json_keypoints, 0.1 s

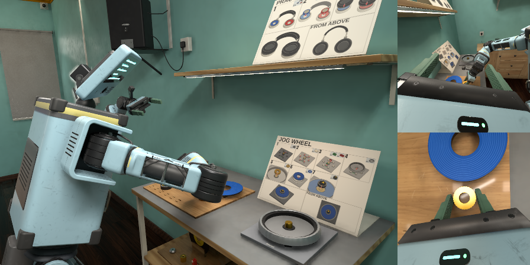R 495 -164 29, 54 10 -83, 19 -98 0, 52. L 409 104 418, 19 -98 -7, -92 -15 -36, 110. Base. Camera -220 -1069 538, 60 78 -19, 78 -62 -5
{"right": {"points": [430.4, -175.7, 128.8, 488.8, -128.5, 28.5, 502.1, -199.3, 28.8]}, "left": {"points": [386.3, 221.1, 426.5, 348.7, 93.8, 395.1, 468.5, 113.2, 441.7]}, "base": [0.0, 0.0, 0.000]}

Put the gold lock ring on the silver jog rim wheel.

{"right": {"points": [430.4, -175.7, 128.9, 489.9, -134.6, 28.6, 500.9, -193.3, 28.9]}, "left": {"points": [386.2, 221.1, 426.5, 348.7, 93.7, 395.1, 468.4, 113.2, 441.8]}, "base": [0.0, -0.1, 0.000]}
